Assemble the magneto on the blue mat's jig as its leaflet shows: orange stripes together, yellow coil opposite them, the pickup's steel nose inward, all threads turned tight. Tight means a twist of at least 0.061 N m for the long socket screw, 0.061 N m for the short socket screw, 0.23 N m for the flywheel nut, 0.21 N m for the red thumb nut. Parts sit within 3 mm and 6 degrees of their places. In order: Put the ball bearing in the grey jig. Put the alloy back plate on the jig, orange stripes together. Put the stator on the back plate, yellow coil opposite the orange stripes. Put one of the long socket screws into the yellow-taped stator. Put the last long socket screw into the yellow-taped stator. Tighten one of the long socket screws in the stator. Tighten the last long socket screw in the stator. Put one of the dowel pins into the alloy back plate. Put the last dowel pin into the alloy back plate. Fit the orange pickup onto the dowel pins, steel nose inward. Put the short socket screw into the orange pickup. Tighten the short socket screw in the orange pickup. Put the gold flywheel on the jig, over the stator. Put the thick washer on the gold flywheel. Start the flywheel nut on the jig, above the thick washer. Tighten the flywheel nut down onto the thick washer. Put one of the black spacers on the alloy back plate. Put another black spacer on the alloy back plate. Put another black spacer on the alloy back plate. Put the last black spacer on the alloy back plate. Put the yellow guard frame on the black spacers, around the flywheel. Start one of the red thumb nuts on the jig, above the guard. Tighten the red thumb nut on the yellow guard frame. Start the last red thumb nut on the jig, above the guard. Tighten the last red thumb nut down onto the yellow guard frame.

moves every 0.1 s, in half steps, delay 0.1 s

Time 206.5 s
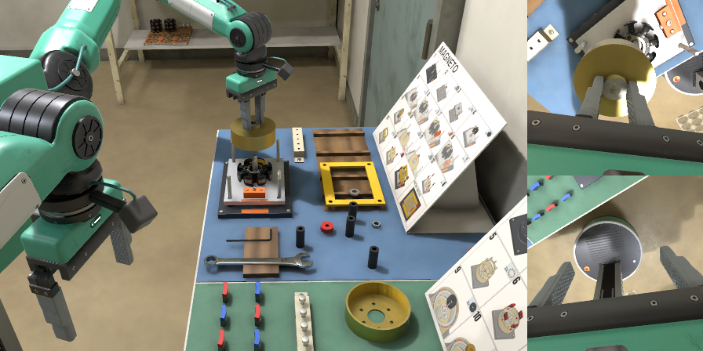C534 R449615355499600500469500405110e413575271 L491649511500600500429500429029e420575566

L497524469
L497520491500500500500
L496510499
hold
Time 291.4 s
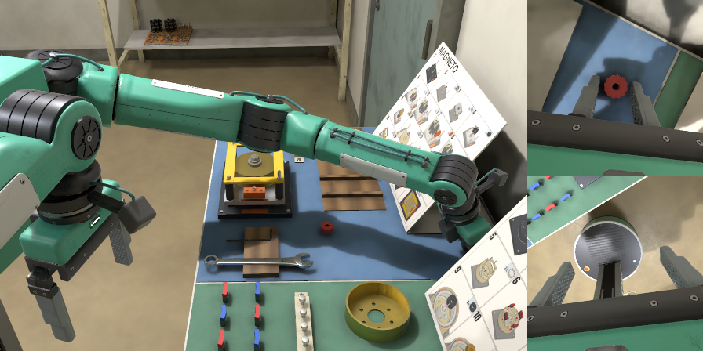C534 R449615355499600500469500405110e413575271 L602685446540591511526500403039e497628481

hold
hold
hold
hold
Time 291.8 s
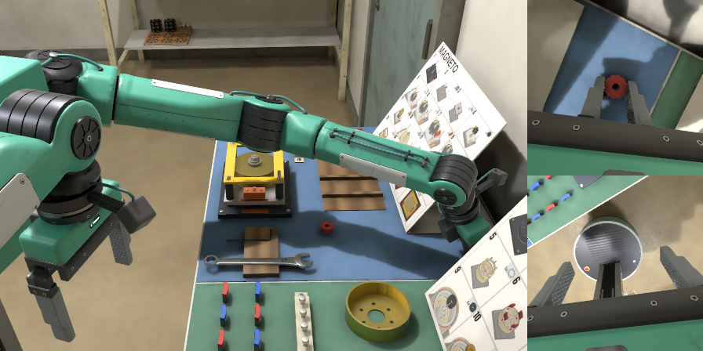C534 R449615355499600500469500405110e413575271 L602685446539591511526500403027e497628481

hold
L497486498e504488493
L496468499
L491438503500496500500
L480414508500492500500
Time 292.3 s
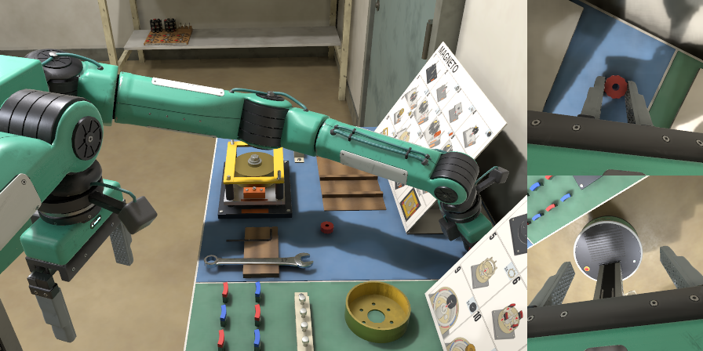C534 R449615355499600500469500405110e413575271 L602682445540591511526500403027e497626482

L459400518500484500500
L436402531499474502500
L416416540499464502500e488478572
L401436544501458503500e484482571
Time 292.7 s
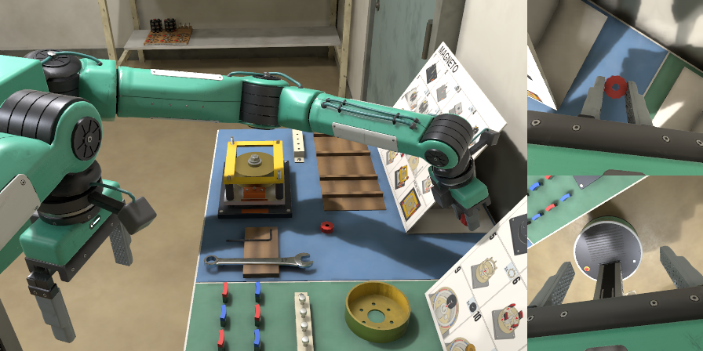C534 R449615355499600500469500405110e413575271 L591660450538591516541499409027e495619499

L393454549501454503500e479494568
L387468550501452503500e475504563
L383482552501450503500e472510560
L382488553502450501500e470498562
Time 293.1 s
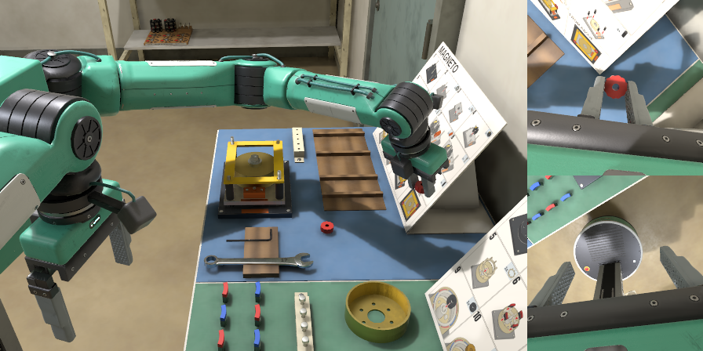C534 R449615355499600500469500405110e413575271 L571652459531591526566499425027e491619511

L382492553502450501500e471470565
L382496551501448503500e470446566
L382498551501448503500e467440564
L381498552499450502500e462442561
